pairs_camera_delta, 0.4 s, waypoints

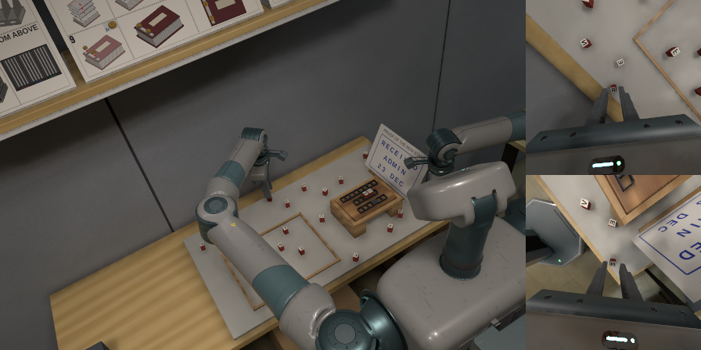R 532 90 1347, 19 66 72, 24 -75 62, 29. L 18 55 1510, 18 63 75, -11 78 -62, 26. Base. Camera 1968, -17 -71 -69

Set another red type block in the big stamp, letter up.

L: position x=+2 y=+21 z=+24 rotation rx=-0.2 ry=-0.4 rz=-0.3 | base forward=+0 left=+0 turn_left=+0.0
